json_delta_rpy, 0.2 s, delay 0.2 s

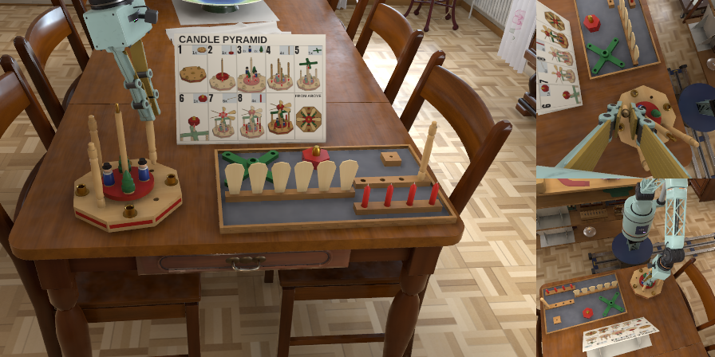R 764 -216 966, -7 -22 -97, -93 36 -1, 16. Base. Camera -358 -345 1544, 82 -11 -57, -11 -99 4

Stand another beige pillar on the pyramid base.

{"arm": {"position": {"x": -0.1, "y": 0.1, "z": -0.5}, "grip": 0.05}}
